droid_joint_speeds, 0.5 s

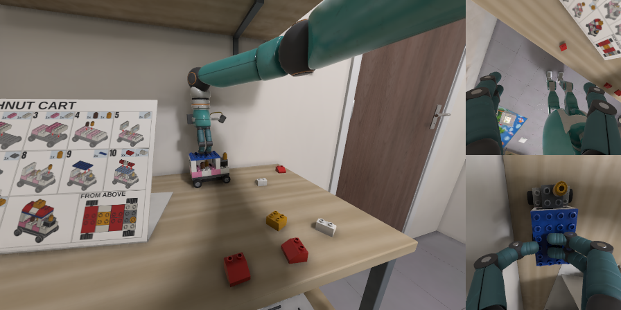R joints 92 61 -75 55 95 -85 -141, 615 -377 99, 0 0 -100, -91 42 0, 11, tips 0 -15 127, 12 13 129, -12 13 129. L joints 111 71 -59 98 110 -111 149, 455 221 342, 0 0 -100, 0 -100 0, 126, tips 0 75 145, 12 -74 147, -12 -74 147. Torso joints 448. Base. Head -46 15. Camera 169 -67 238, 67 -69 -26, -72 -70 0

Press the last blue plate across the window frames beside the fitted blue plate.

[-0.01, 0.00, 0.00, 0.00, 0.00, 0.01, 0.00, 0.87, 0.000, -0.002, 0.001, 0.000, 0.001, 0.003, 0.000, 0.003, 0.003, 0.00, 0.00, 0.00, 0.00, 0.00, 0.00, 0.00, 0.00, 0.000, 0.000, 0.000, 0.000, 0.000, 0.000, 0.000, 0.000, 0.000, -0.001, 0.000, 0.000, 0.000, 0.00, 0.00]
